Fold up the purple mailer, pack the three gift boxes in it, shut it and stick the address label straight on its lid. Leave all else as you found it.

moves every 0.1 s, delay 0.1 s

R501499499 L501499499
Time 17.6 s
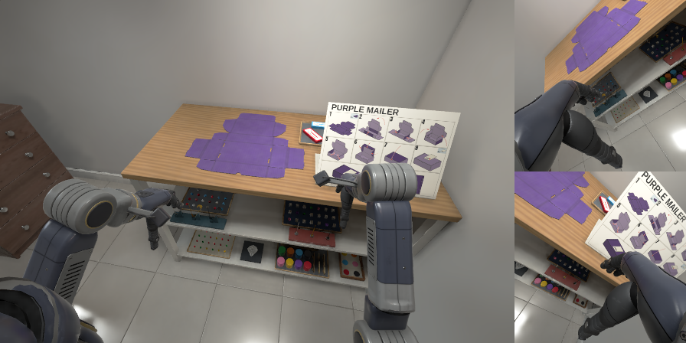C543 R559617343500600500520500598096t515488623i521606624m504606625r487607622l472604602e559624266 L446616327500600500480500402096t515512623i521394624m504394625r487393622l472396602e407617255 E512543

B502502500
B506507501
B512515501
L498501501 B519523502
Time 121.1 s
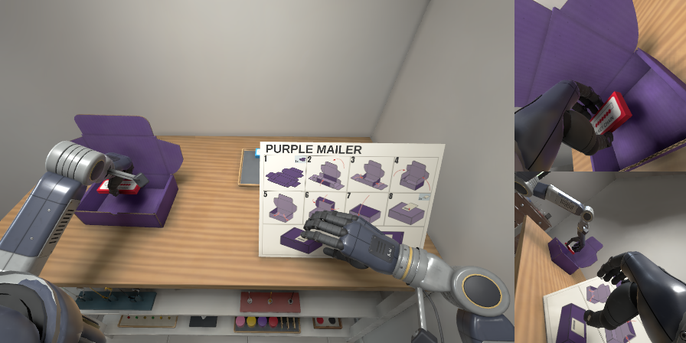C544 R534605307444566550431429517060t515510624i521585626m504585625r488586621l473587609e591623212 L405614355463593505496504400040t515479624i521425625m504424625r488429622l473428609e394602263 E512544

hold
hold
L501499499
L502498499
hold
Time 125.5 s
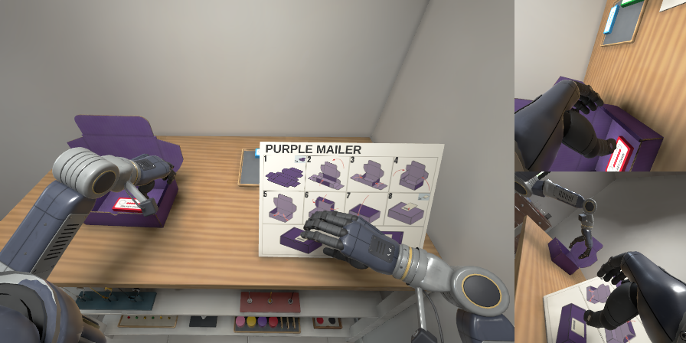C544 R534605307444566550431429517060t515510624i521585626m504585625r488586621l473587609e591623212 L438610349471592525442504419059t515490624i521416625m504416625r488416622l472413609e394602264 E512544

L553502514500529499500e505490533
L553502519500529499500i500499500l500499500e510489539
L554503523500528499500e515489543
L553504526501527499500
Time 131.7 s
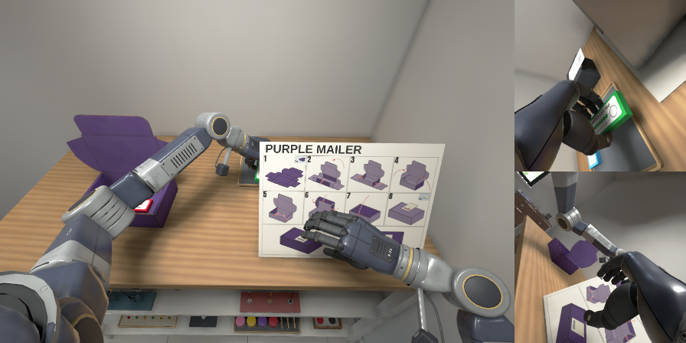C544 R534605306444566550431429517060t515510624i521585626m504585625r488586621l473587609e591623211 L503620379505592538400504504040t513478624i521424625m504423625r488429622l473427609e422590310 E512544

L451487465499482500500e461510462
L450488466499480500500e466509460
L449488468500478500500e470508459
L448489470499477501500
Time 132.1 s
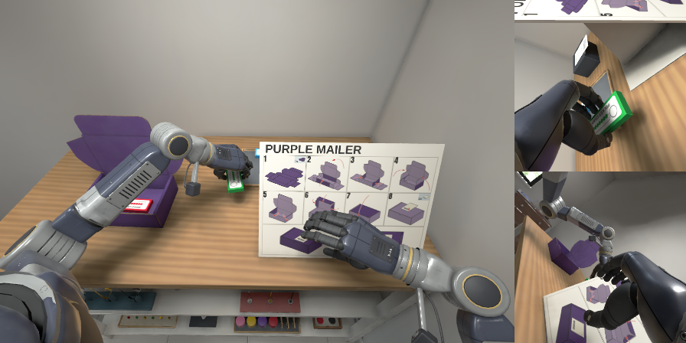C544 R534605306444566550431429517060t515510624i521585626m504585625r488586621l473587609e591623212 L481615363496593538403505477040t513478624i521424625m504423625r488429622l473427609e404595293 E512544

L447490472499475501500
L445491476499473501500
L443493480499471500500
L443495487499470500500e492504467
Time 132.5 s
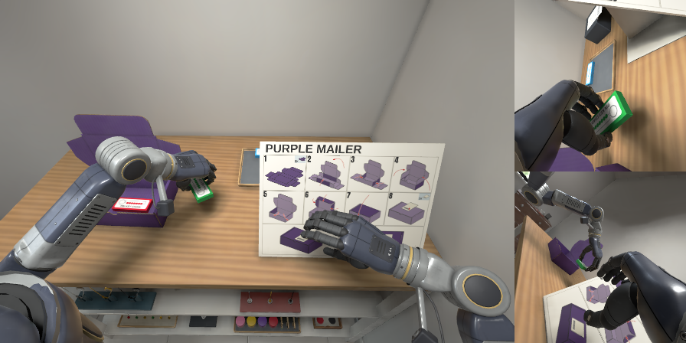C544 R534605307444566550431429517060t515510624i521585626m504585625r488586621l473587609e591623212 L458610351482593533418505443040t513478624i521424625m504423625r488429622l473427609e395599274 E512544

L444498492499470501500e494501474
L444500498500470501500t503485497i499509499e497501482
L444501504500470501500e498501490
L445504511499471501500e499499498
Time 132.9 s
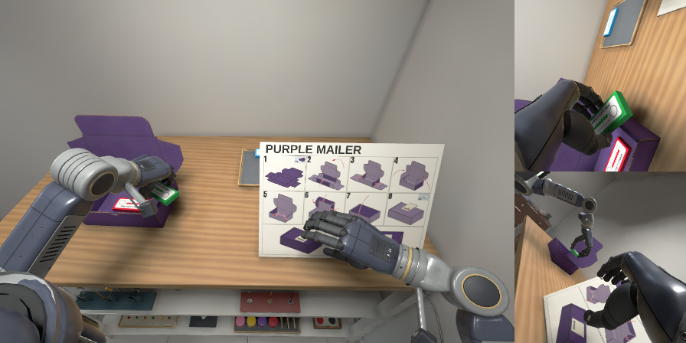C544 R534605307444566550431429517060t515510624i521585626m504585625r488586621l473587609e591623212 L433609347470593522451505413040t513478624i521424625m504423625r488429622l473427609e393601262 E512544

L449507517499474501500e500499505
L456510519500478501500e500499508
L466511517500484501500e501499508
L481506510500491501500t500485497e501499505
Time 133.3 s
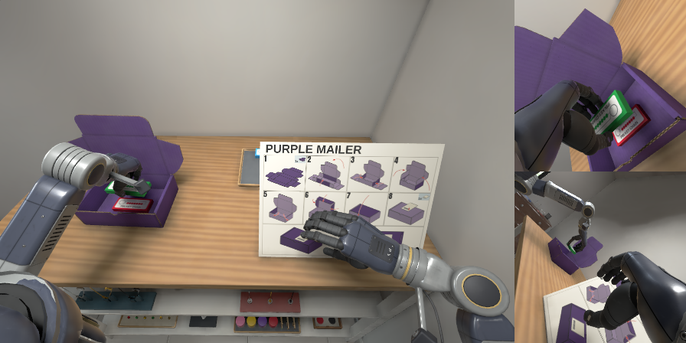C544 R534605307444566550431429517060t515510624i521585626m504585625r488586621l473587609e591623212 L411612353464593508488504401040t515478624i521424625m504424625r488429622l473427609e393601262 E512544

hold
hold
L501500499
L501502500
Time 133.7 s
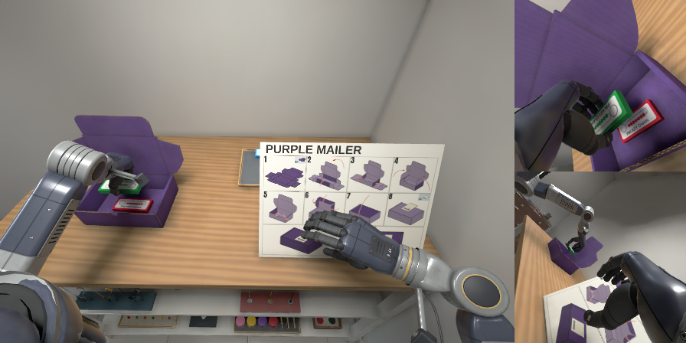C544 R534605307444566550431429517060t515510624i521585626m504585625r488586621l473587609e591623212 L406614355463593505496504400040t514478624i521424625m504424625r488429622l473427609e393601263 E512544

L500514500
L500526499
L500530498
L500528499
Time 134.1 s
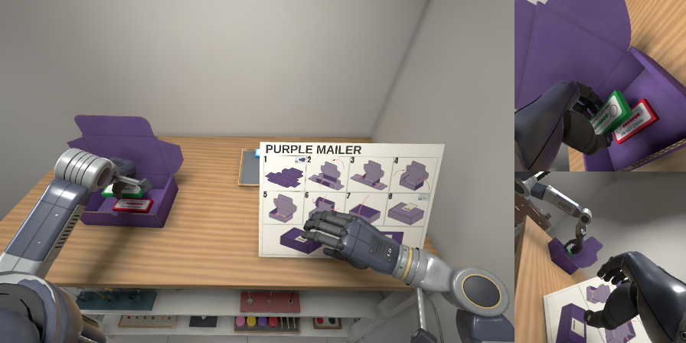C544 R534605307444566550431429517060t515510624i521585626m504585625r488586621l473587609e591623212 L406620355462592505496504400040t514478624i521424625m504424625r488429622l473427609e395604261 E512544

L501522499e506510491
L501516499e503506493
L500512499
L500509499t501488498i500507499m501505499
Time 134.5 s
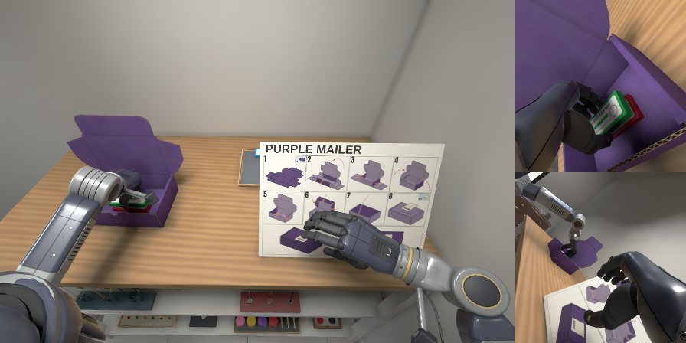C544 R534605307444566550431429517060t515510624i521585626m504585625r488586621l473587609e591623212 L406630355462592506496504400040t514478624i521424625m504424625r488429622l473427609e398609257 E512544

L500504499t500496500i500502500m500502500
Lt500501500i500499500m500499500r500499500l500499500
Lt500502500i500498500m500498500r500497500l500497500
L500501499t500503500i500497500m500496500r500496500l500496500
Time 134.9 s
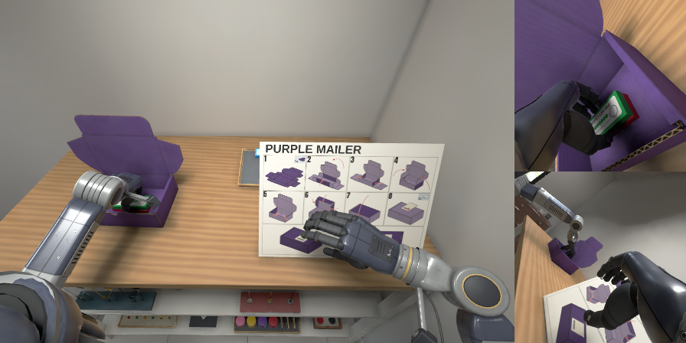C544 R534605307444566550431429517060t515510624i521585626m504585625r488586621l473587609e591623212 L406633356462592506496504400042t513480624i521423626m504423625r488429622l473427609e399610257 E512544

Lt500504500i500496500m500496500r500495500l500495500
Lt501507500i500495500m500495500r500490500l500493500
Li500498500m500498500r500492500l500493500
Ll500495500
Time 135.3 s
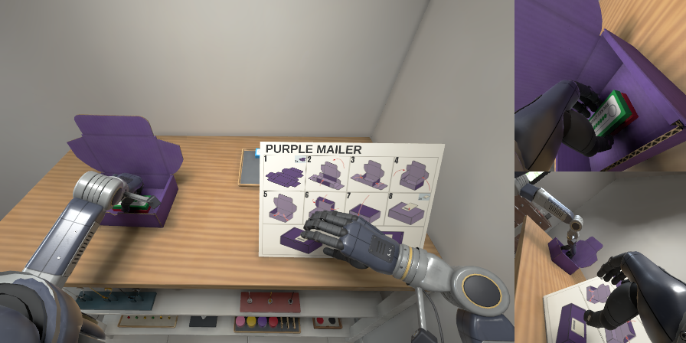C544 R534605307444566550431429517060t515510624i521585626m504585625r488586621l473587609e591623212 L406633355462592505496504400051t513484624i521419626m504418625r488423622l472421610e399610256 E512544

Lt501502500m500501500
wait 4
L501499498
hold
L501499499
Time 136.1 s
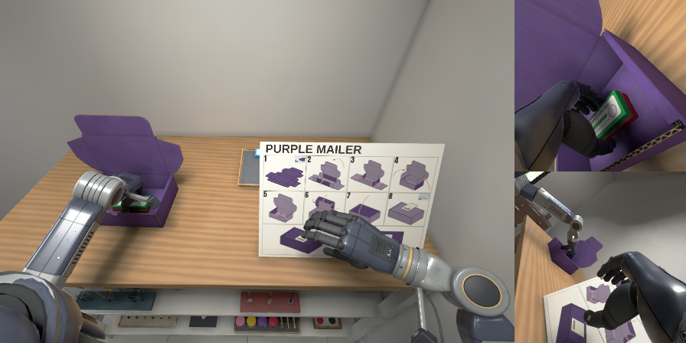C544 R534605307444566550431429517060t515510624i521585626m504585625r488586621l473587609e591623212 L406633355462592505496504400055t515488624i521418626m504418625r488417622l472416610e399610256 E512544

hold
hold
L500492499t500501500i500499500m500499500l500499500
L500484499
L500476499
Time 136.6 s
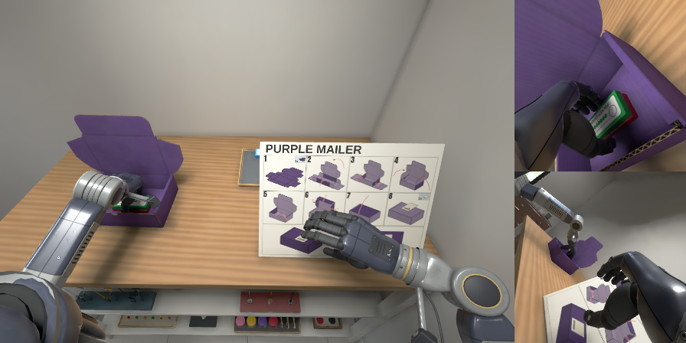C544 R534605307444566550431429517060t515510624i521585626m504585625r488586621l473587609e591623212 L406632355462593505496504400055t515488624i521418626m504418625r488417622l472416610e399610257 E512544

L501471499
L501465499e488482513
L501463498500501500500t500504500i500496500m500496500r500495500l500496500e487480513
L504468493500505500500e489484505
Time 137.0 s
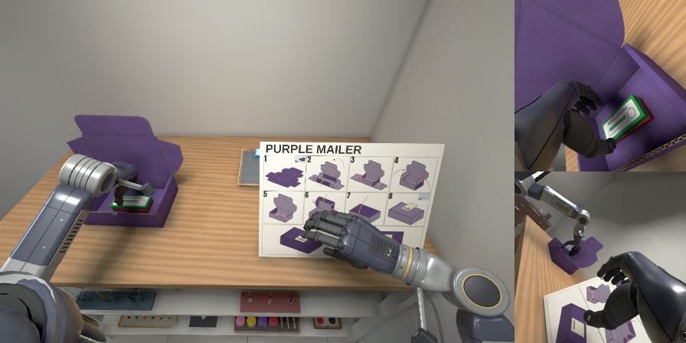C544 R534605307444566550431429517060t515510624i521585626m504585625r488586621l473587609e591623212 L406620355462592506496504400057t515489624i521417626m504417625r488417622l472415610e395604261 E512544

L508476488500509500500
L509481486500511500500t500505500i500495500m500495500r500495499l500496499
L510483487500512500500i500496500m500496500r500497500
L512482488500513500500t500507500i500493500m500493500r500493500l500494497
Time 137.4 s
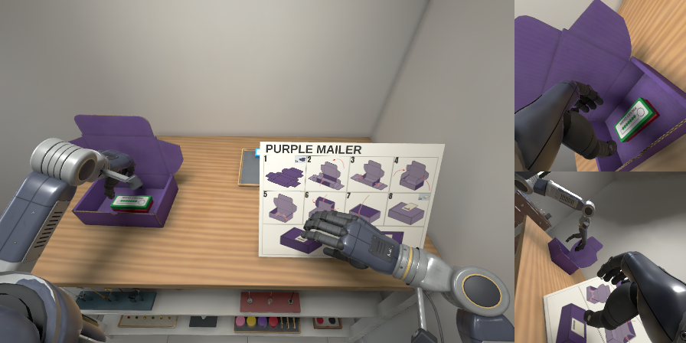C544 R534605307444566550431429517060t515510624i521585626m504585625r488586621l473587609e591623212 L409609351463592510484504401065t515493624i521413626m504413625r488412622l472411609e391599261 E512544

L512482489500514500500t500504500i500497500m500497500r500497500l500496499
L512482490500514500500t500508500i500493500m500493500r500492500l500493497
L513482491499513500500t500504500i500496500m500496500r500496500l500495498
L514482491499513500500t501508500i500494500m500491500r500492500l500493496
